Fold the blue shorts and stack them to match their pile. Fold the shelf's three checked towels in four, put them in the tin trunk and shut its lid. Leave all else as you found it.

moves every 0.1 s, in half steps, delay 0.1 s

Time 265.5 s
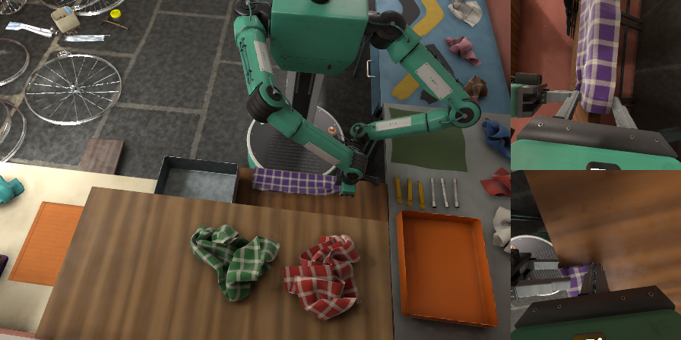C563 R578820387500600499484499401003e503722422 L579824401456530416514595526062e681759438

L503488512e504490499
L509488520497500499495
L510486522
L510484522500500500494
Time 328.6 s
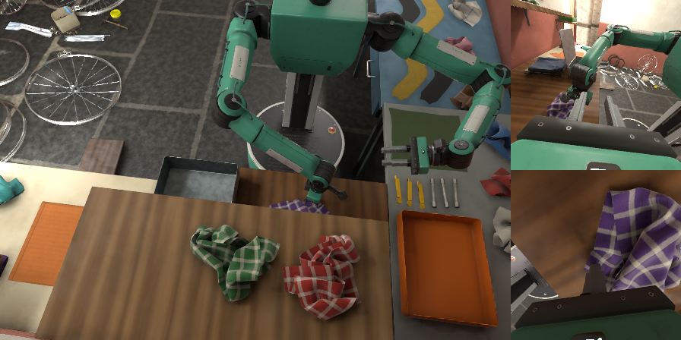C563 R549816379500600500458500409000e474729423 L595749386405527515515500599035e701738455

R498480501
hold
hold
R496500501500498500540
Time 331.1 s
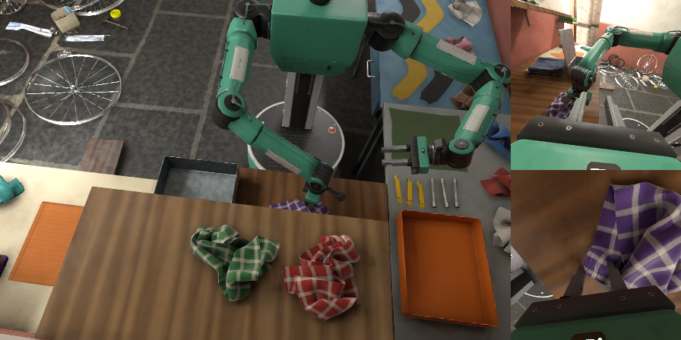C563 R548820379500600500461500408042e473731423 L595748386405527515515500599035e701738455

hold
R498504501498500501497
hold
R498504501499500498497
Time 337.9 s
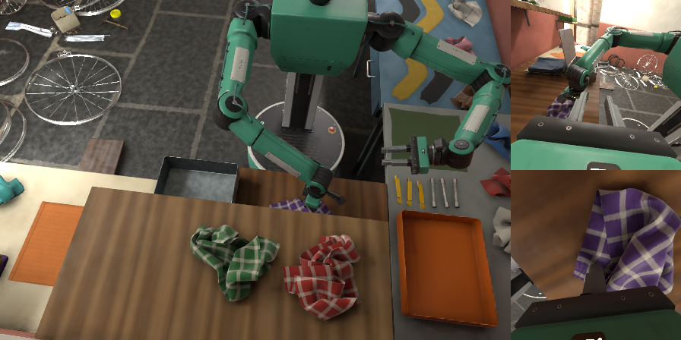C563 R547820375500600500462500408000e474732423 L595749386405527515515500599035e701738455

R500502510
R501502519
R503502532
R503502539
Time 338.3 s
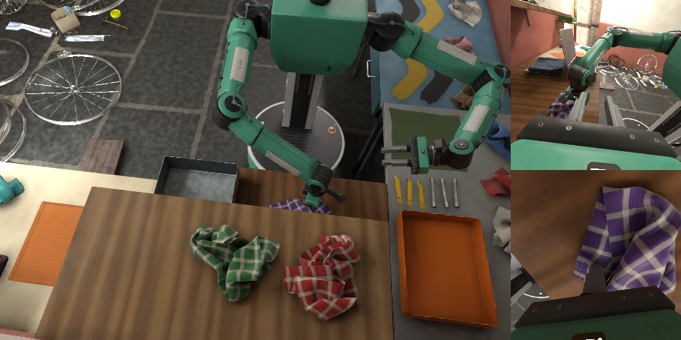C563 R548820377500600500462500408000e474732423 L595749386405527515515500599035e701738455

R503502544
R504502545
R504502545
R505502543
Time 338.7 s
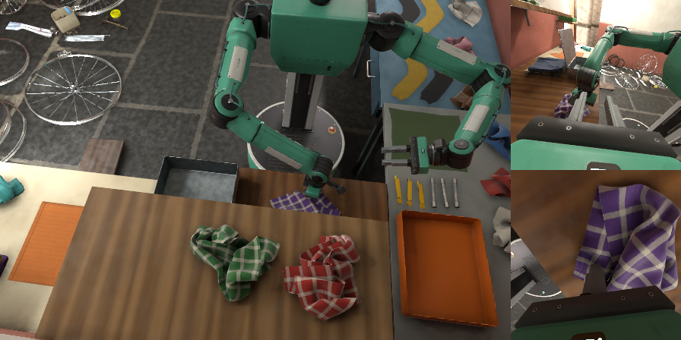C563 R549820386500600500462500408000e471731423 L595749386405527515515500599035e701738455

R505502543
R504502545
R504502545
R503502544
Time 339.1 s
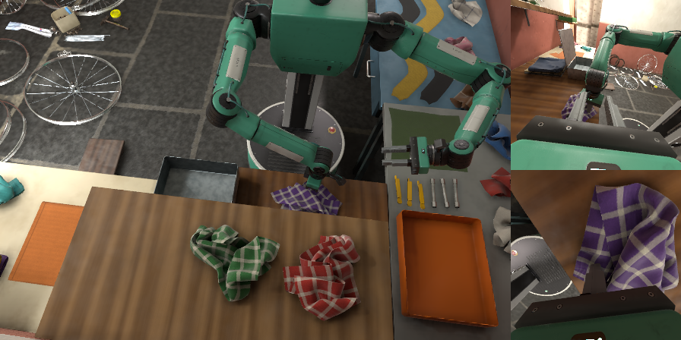C563 R550820394500600500462500408000e470730424 L595749386405527515515500599035e701738455

R503502539
R502502535
R502502528
R502502521
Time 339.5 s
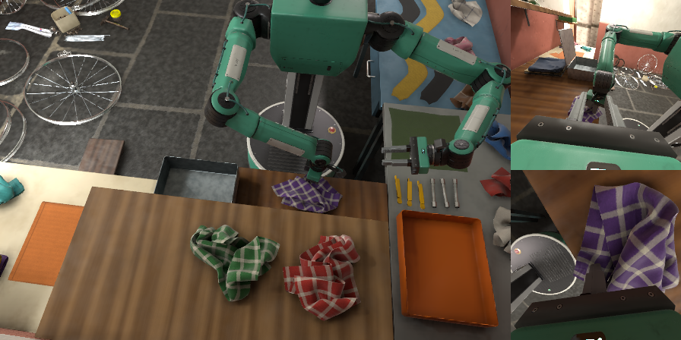C563 R551820401500600500462500408000e469729424 L595749386405527515515500599035e701738455

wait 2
R498502504
hold
R498498504
R495482503 L496504505493500497500
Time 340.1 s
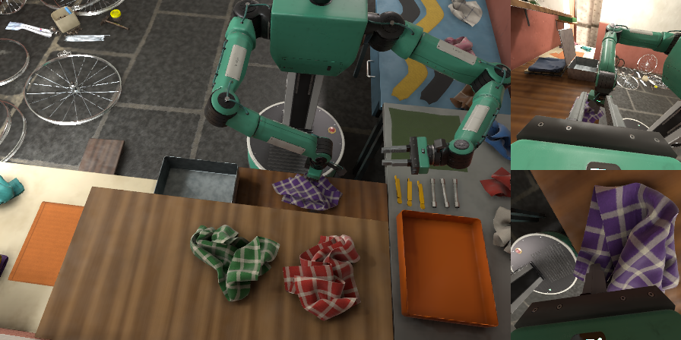C563 R552820403500600500462500408000e468729424 L595749386405527515515500599035e701738455

R493460500 L493512507485500496500
R491434497 L489520512478500493500
R487416499501500497510 L487526516472500490500
R473416499499496491508 L487530516469502490500
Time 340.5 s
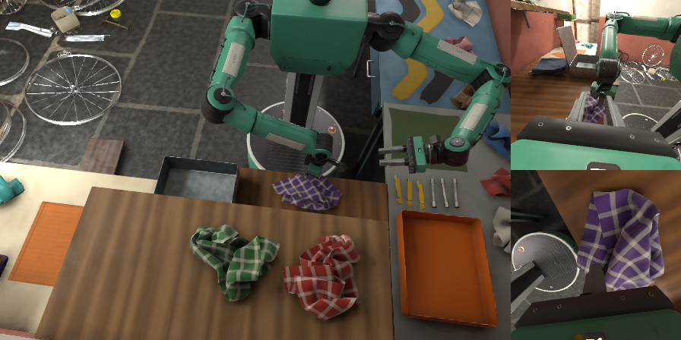C563 R550810403500600500462500408001e466725424 L594752388406532511515511598035e701738456

R457424500496492483503 L486530515468502488500
R442434501493490476500 L485530513468500488500
R438438501493488471515 L485528513469500490500
R436438502493486468500 L487530513469500490500
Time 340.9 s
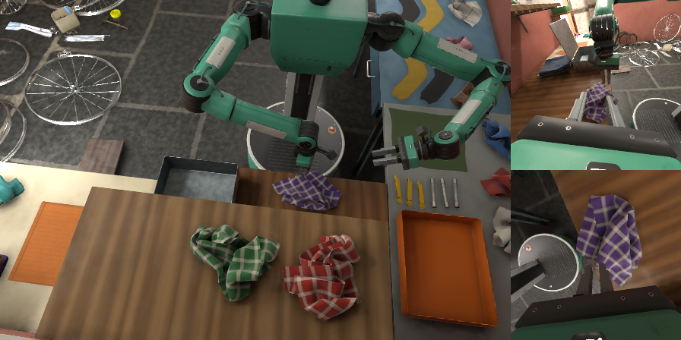C563 R541794402514599496467501406021e450718430 L591759390409541503518533593035e703738458

R436438502493486468507e392502566 L490530514469500490500
R436436502491486470500 L489530515469500490500
R436436502491486470506 L487530513469500490500
R435440503491486470500 L486530512469500490500
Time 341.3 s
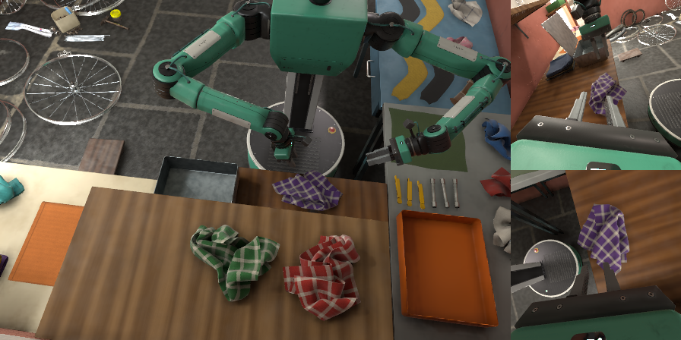C563 R527781403537593493478501403034e427718445 L589766393412547493521552583035e704738461

R435446503493488468500 L486530512469500490500
R437458504495494467500 L482534517469500487500
R440470504495498467500 L477540523471500486500
R439474503495500465500 L471548529470498484500e498498494
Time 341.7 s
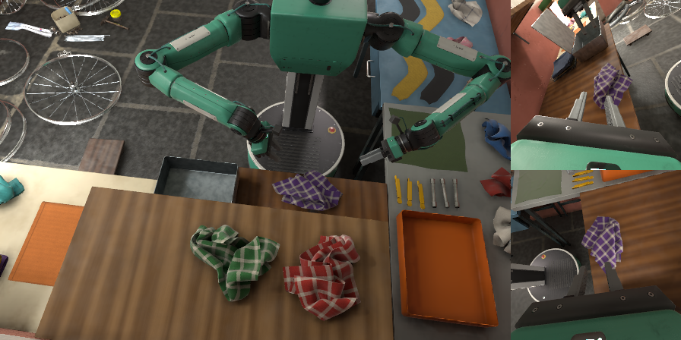C563 R514770403558581491484500401034e410723462 L586773396416551482527568569035e705738463

R439474503495500465500 L466554535472496483500e494504487
R439474503495500467500 L464552536472496483500
R440474504495500467500 L464554536474496484500
R440474504496500466500 L466554535473496482500e483558485
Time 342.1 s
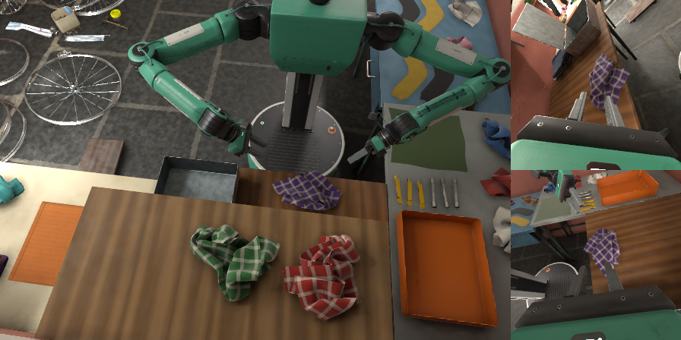C563 R501765404576564488484500401034e400731479 L579784403423555469534577554035e704740461

R440474504495500465500 L466554535472496483500e476576490
R445474504495500467500 L468548531473496485500
R452478504496500473500 L472540526477496487500
R462484501496500481500 L480532521480498489500
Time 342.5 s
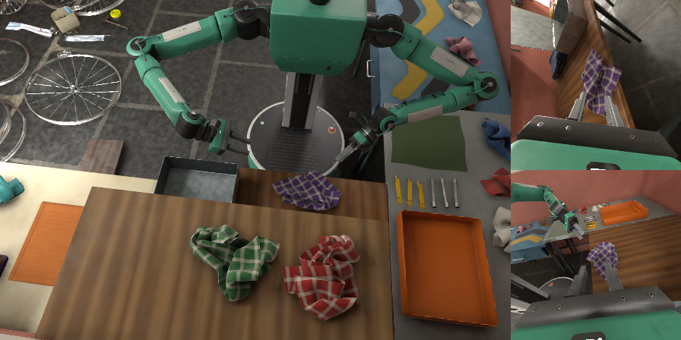C563 R488760405589543486484500401034e395736492 L571796410430557457542582539035e700753459

R475488502497500485500 L487522513487498492500
R487492502499500491500 L494510509
L498502504497500499500
hold
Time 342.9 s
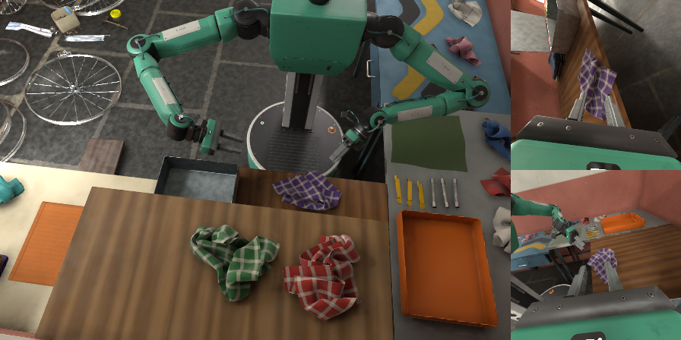C563 R484758405593534485484501401034e394738497 L569800413433556451545583533035e696762459

hold
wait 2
R504498502e501496494
Re501496494 L503500501
R504500502
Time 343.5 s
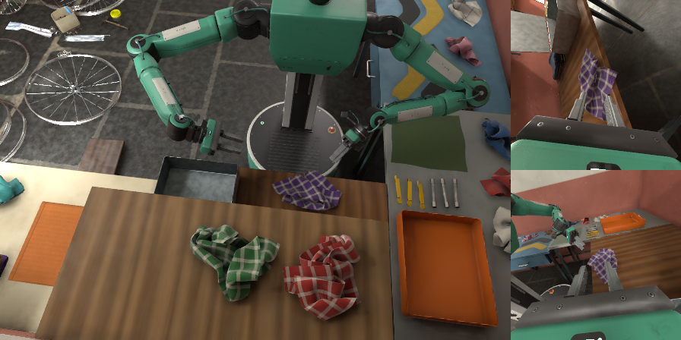C563 R484758405593534485484501401034e394738497 L569800413433556451545583533035e696762459

hold
hold
hold
Le499492491
